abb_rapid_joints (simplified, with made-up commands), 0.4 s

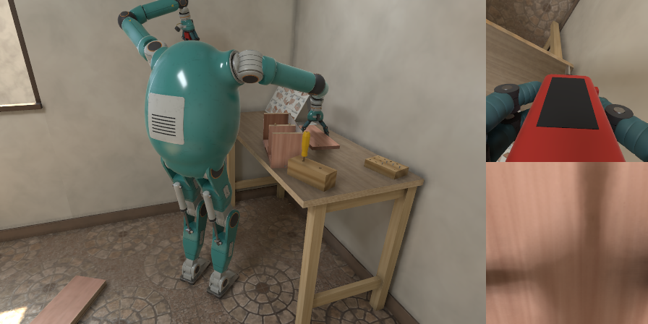R joints 66 52 -69 57 84 -72 68, 554 -369 774, 1 0 -100, 63 -78 0, 126, tips 0 -82 141, 12 80 142, -12 80 143. L joints 131 95 -92 106 -71 94 115, 421 352 1229, 31 3 -95, 21 97 10, 35, tips 0 26 144, 12 -26 146, -12 -26 146. Torso joints 484. Base. Camera -1043 -800 1325, 80 44 -41, 49 -87 1
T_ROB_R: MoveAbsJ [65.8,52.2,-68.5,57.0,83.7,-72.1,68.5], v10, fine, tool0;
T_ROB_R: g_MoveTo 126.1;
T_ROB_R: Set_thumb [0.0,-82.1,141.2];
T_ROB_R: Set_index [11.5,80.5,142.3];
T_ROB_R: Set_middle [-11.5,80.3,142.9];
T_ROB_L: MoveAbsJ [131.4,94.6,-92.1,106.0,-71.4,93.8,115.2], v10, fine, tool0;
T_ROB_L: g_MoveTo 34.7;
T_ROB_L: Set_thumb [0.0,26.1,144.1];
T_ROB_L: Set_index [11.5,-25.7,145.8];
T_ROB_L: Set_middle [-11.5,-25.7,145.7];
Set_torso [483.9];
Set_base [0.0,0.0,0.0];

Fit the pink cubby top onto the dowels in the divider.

T_ROB_R: MoveAbsJ [63.3,56.6,-68.3,64.1,83.5,-71.2,58.6], v80, fine, tool0;
T_ROB_R: Set_thumb [0.0,-70.1,146.4];
T_ROB_R: Set_index [11.5,71.4,145.9];
T_ROB_R: Set_middle [-11.5,68.6,147.7];
T_ROB_L: MoveAbsJ [131.6,94.6,-92.0,106.0,-71.3,94.1,115.3], v10, fine, tool0;
T_ROB_L: g_MoveTo 19.7;
T_ROB_L: Set_thumb [0.0,-17.9,119.1];
T_ROB_L: Set_index [11.5,13.3,126.7];
T_ROB_L: Set_middle [-11.5,12.4,127.7];
